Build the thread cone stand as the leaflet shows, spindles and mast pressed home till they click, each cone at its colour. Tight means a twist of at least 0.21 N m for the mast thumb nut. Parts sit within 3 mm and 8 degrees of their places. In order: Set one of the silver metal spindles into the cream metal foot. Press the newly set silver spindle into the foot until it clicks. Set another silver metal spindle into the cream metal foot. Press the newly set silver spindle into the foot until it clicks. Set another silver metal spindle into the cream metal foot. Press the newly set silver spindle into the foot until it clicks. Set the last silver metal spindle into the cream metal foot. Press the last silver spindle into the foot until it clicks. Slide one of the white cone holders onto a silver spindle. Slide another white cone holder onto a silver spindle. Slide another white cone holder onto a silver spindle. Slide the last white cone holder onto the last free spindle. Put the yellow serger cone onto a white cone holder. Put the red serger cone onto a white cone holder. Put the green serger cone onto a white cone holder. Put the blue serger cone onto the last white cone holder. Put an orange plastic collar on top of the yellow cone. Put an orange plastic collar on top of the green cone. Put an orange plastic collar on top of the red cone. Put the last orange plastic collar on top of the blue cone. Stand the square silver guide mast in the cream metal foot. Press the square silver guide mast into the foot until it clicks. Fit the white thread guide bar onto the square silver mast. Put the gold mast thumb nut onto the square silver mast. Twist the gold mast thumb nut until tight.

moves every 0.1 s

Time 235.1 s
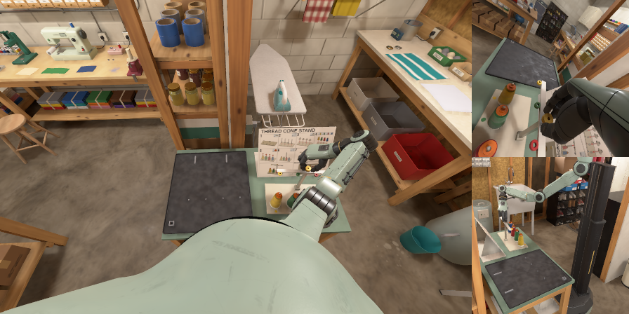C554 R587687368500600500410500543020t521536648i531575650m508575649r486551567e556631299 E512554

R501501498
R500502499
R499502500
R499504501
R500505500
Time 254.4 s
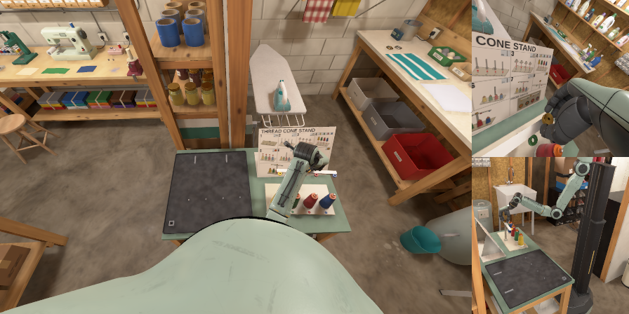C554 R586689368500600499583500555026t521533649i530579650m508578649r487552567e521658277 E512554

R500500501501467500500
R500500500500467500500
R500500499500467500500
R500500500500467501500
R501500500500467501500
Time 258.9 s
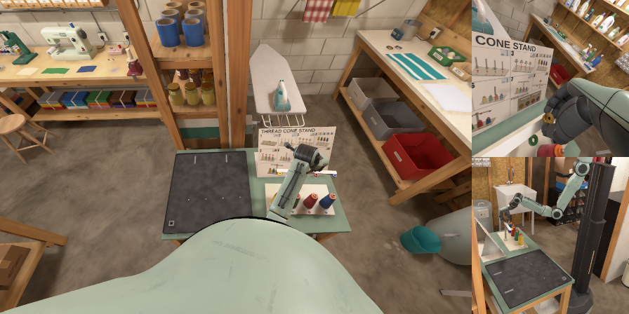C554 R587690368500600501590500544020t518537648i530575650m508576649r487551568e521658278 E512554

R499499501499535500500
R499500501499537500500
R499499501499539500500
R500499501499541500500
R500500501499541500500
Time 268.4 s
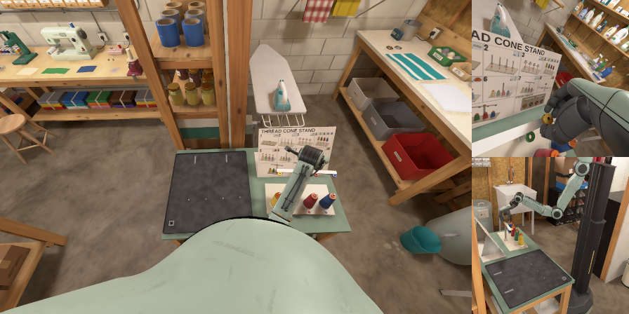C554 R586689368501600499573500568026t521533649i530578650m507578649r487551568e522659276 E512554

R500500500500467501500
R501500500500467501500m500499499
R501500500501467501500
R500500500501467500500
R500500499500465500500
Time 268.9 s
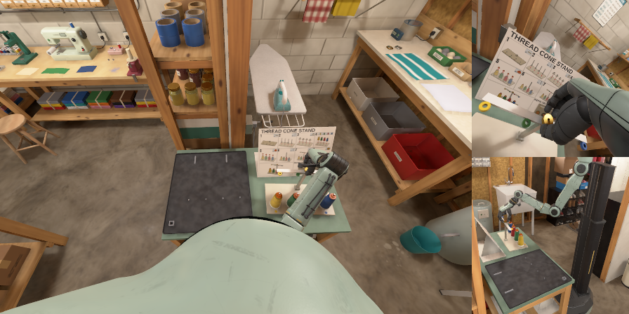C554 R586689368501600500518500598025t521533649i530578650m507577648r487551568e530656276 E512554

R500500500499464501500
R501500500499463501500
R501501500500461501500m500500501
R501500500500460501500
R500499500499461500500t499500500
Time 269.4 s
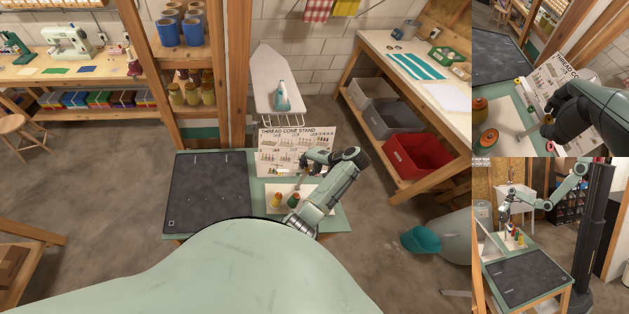C554 R586690368501600501447500585026t521533649i530578650m507577649r487551568e545646286 E512554

R500499500499461500500
R500500500499463501500
R499499501499468501500
R499499500499471500500
R500500500499472499500
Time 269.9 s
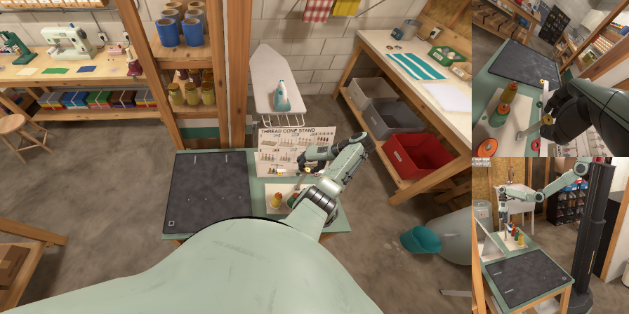C554 R586689368500600501406500535026t520532649i530578650m507577649r487551568e556629300 E512554

R500499500499479499500
R500499500499491500500
hold
R500499500500500500500
hold
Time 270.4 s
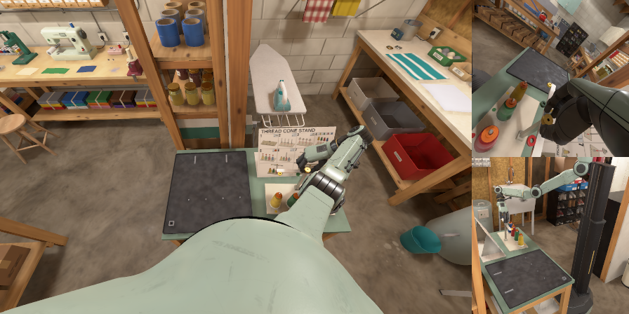C554 R586689368500600500401500516026t520532649i530578650m507577649r487551568e559621306 E512554

Rt499505500i500497500m501498501r500498511
R499501500500502500500t500503499i500499500m501500500
R499502500500504500500t500506498i500498499m500499499r500499507
R499502500500504500500t501511497i500497499m500497498r500501498
R499502500500509500500t501513497i500496499m500496499r500500496
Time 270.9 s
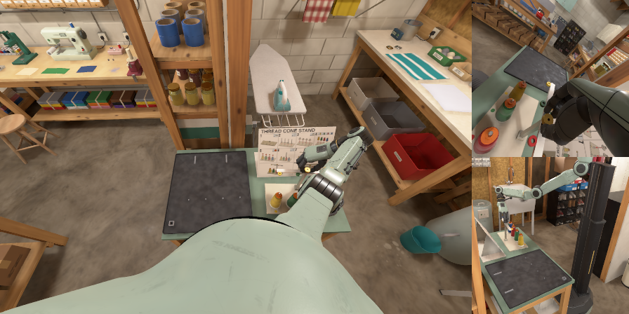C554 R586690368500600500402500520023t520534648i530576649m508576649r487549578e559623305 E512554

R499501500500520500500
R499501500500527500500i499496499m500496499r500500497
R498501500500529500500r500500497
R498501500500533500500r500501497
R499501500501538500500r500501497
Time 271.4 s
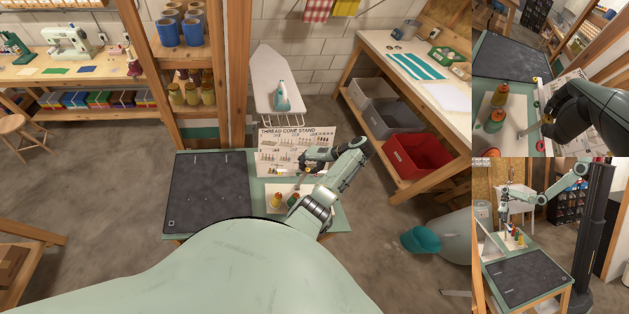C554 R587690368501600499423501564020t519536648i530575649m508575649r487549572e551638293 E512554

R499501500501539500500i500497499r500501497
R498501500501540500500
R498501500501541500500r500501498
R498500500501539500500
R499500500501537500500
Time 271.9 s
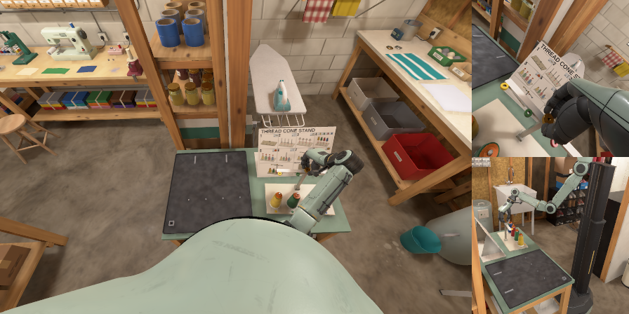C554 R587690368500600500488500599020t519536648i531575649m508575649r487551568e536653279 E512554

R499501500500536500500
R498500500500535500500
R499500501500534499500
R499500501500533499500
R499500500501533500500
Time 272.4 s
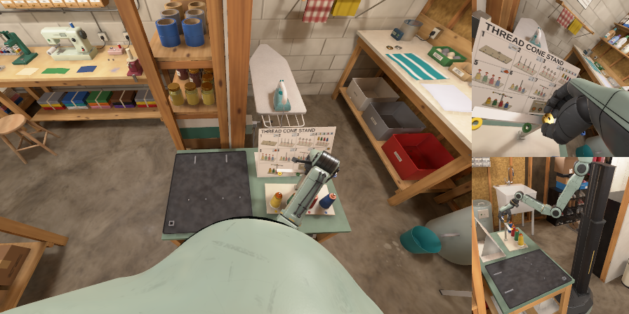C554 R587690368500600500546500589020t519537648i531575649m508576649r487551568e525658275 E512554

R499500500501533500500
R499500500500533499500t503510498i499496499m499494498r500501499
R499500501499533499500
R500500501499534500500
R500501500500535500500
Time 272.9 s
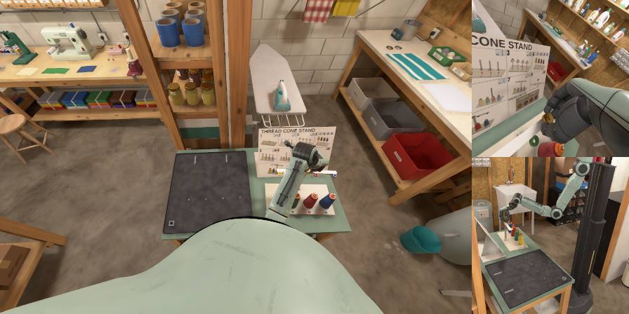C554 R586690368500600500592500538020t520537648i531576649m508576649r487552567e521657280 E512554

R500501500500536500500
R500501500499539500500
R500501501499540500500
R500501501499541500500
R500501500499541500500
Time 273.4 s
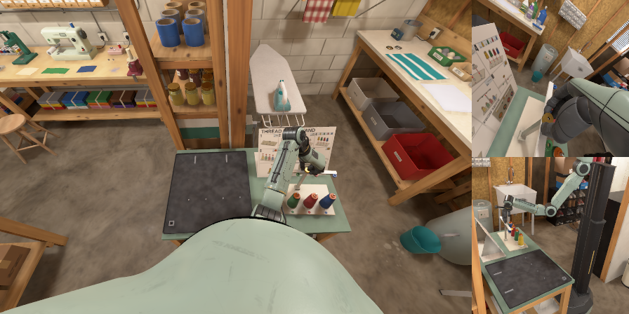C554 R587690368500600501594500466020t521537648i530576649m508575649r487552567e523649296 E512554

R500500500499538500500
R500500500499523500500
R500500499499508500500
Rt500510497m500496498
hold
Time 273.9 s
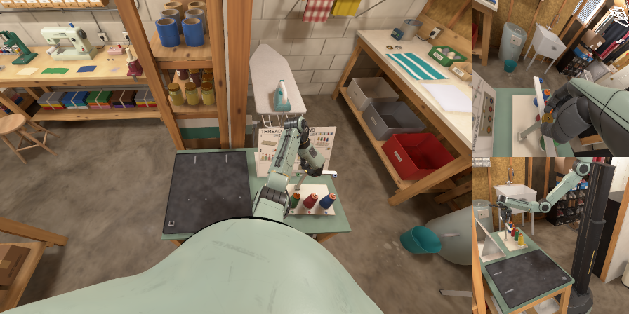C554 R586690368501600500576499435020t521537648i531576649m508575649r487552567e527641305 E512554

Rt499507498i499496499m500497499
R500499500500498501500t500502500i500499500m500499500
R500498500500494501500t500499500i500501500m500500501
R500498500500480500500m500501500
R499499500500466500500t500499500i500501500
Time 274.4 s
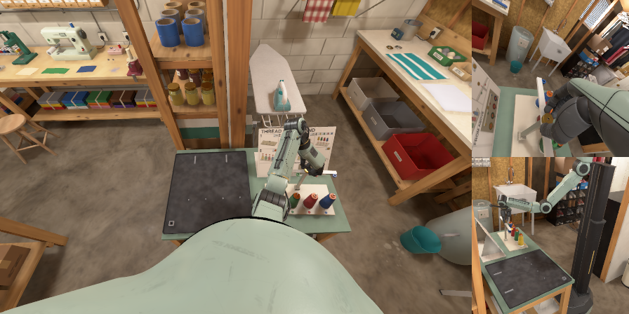C554 R586689368500600500584500446023t521535649i531577650m508576650r487552567e525644302 E512554

R499499499500461499500i500501500m500501499
R500499499501461499500t500499500i500501500m500501500
R500500500501461500500m500501500
R500500500500462500500
R500500500500463499500
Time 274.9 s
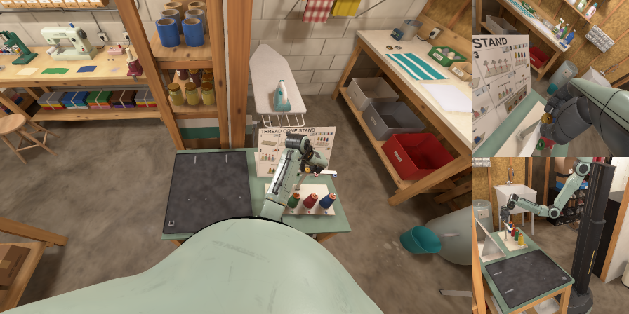C554 R586689368500600499598500518025t521534649i531579650m508578649r487552567e521656284 E512554

R500500500501464500500
R500500500501466500500i500499500
R500500500501467500500
R500500500501467501500
R500500500501467501500
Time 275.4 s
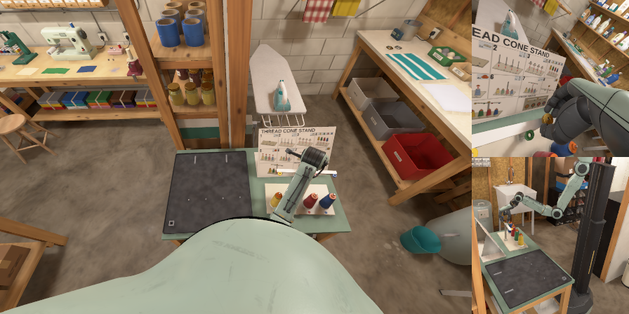C554 R586689368501600499567500575025t521534648i531578650m508578649r487552567e523659275 E512554

R500500500501467500500
R500500500500467500500
R500500500500467501500
R501500500500466501500
R501501500500464501500
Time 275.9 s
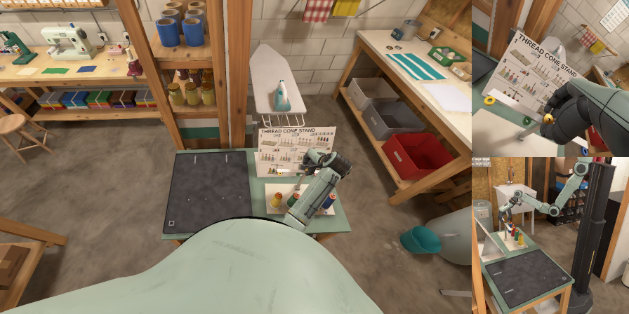C554 R586689368501600500515500599025t521534648i531578650m508578649r487552567e532656277 E512554

R500500500500463501500
R500500500499461501500r500500501
R501500500499460501500
R501499501499461501500
R500499501499462501500
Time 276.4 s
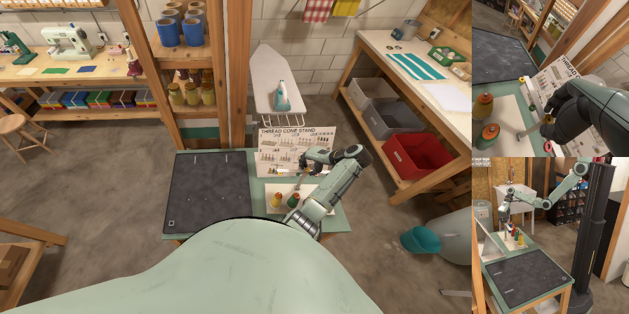C554 R586690368501600500439500579025t521534649i531578650m508578649r487552568e547644288 E512554

R500499500499462500500
R499499500499466500500
R499499500499471501500t499500500
R500499500499472500500
R500499501499476500500t499501500
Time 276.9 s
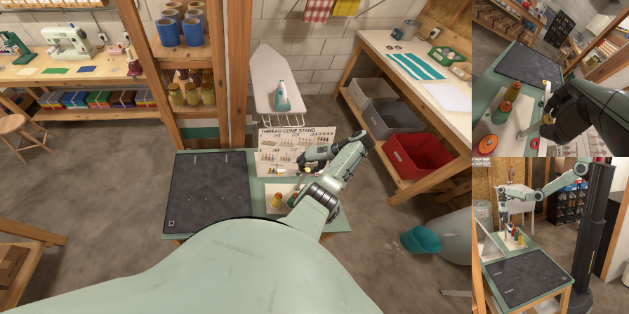C554 R587690368500600501404500528026t521533649i531578650m508578649r487552568e557626302 E512554

R499499501499486500500
Rt499502499
hold
hold
hold
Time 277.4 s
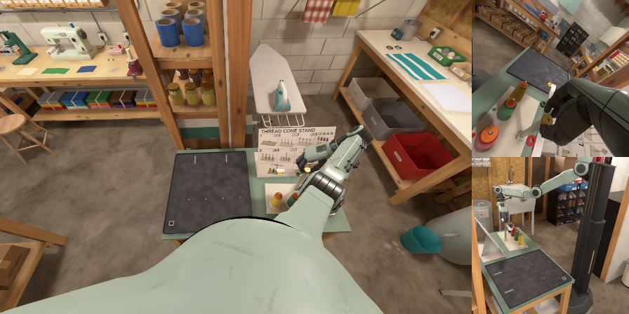C554 R586689368500600500401500516026t520533648i531578650m508578649r487552568e559621306 E512554

R500501500500502500500t499500500r500498506
R500502500500503500500t499499500i500497500m500497500r500497512
R499501500500503500500t499502500i500499500m501500500r500497510
R500501500500505500500t500506499i500498499m500499499r500499503
R500501500500515500500t501511498i499497499m500497499r500500496
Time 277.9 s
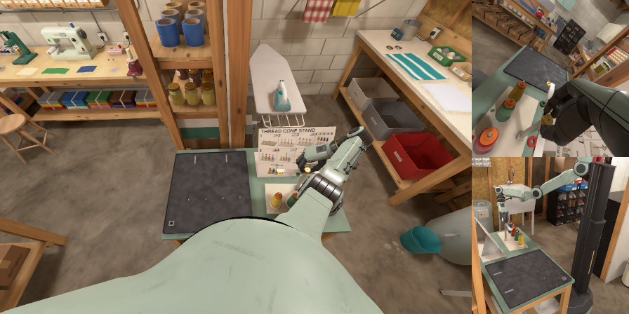C554 R586690368500600500402500522024t519533648i531576649m508577649r487548579e559623305 E512554

R499500500500525500500t501512497i499496499m500496499r500500496
R498500499500528500500t501512497i499496499m500496499r500500497
R498500499501531500500i500495499r500500497
R498500500501535500500t502511498r500500497
R498500500501538500500t503511498r500501497
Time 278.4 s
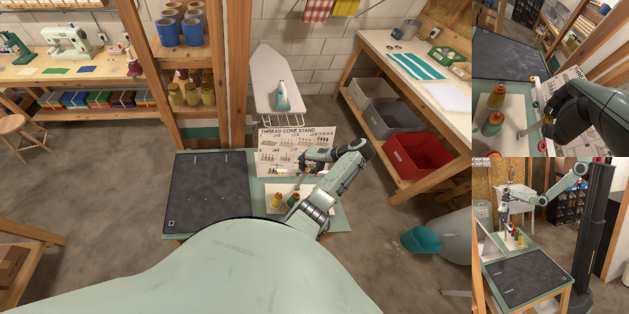C554 R586690368501600500429501570020t518535648i531574649m508575649r487549573e550640291 E512554

R498500500501539500500r500501497
R498500500501540501500m500496499r500501497
R498500500500540500500
R498500500500538500500t504511497i499496499r500501498
R498500500501536500500
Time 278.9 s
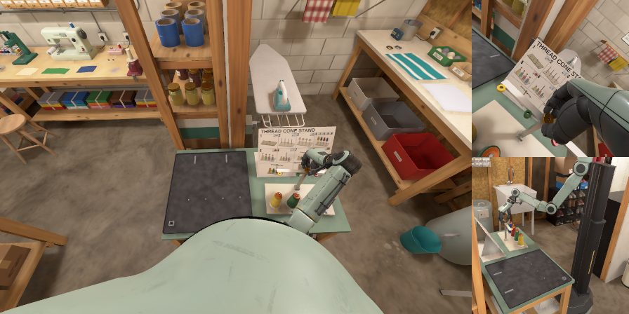C554 R587690368500600499495501600020t518536648i531575649m508575649r487550569e535654279 E512554

R498500500501535499500
R498500500500534499500r500501499
R498500501500533500500
R498500501500533500500
R498500501500533499500
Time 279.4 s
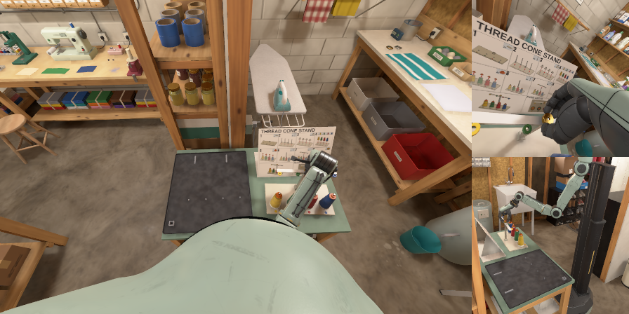C554 R587690368499600500557500582020t519536648i531575650m508575649r487551567e524658275 E512554

R498500501500533499500
R498500501500533500500
R499500501499534500500
R499500501499535500500
R499500501499535499500
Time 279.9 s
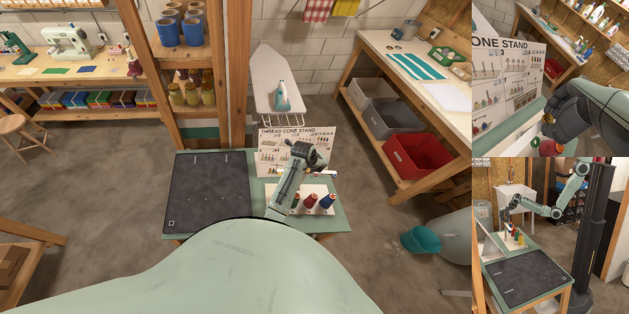C554 R586690368500600501592500538020t520537648i531575650m508575649r487551567e520657281 E512554

R499500501499537500500
R499500501499539500500
R499500501499540500500
R499500501499541500500
R500500501499541500500
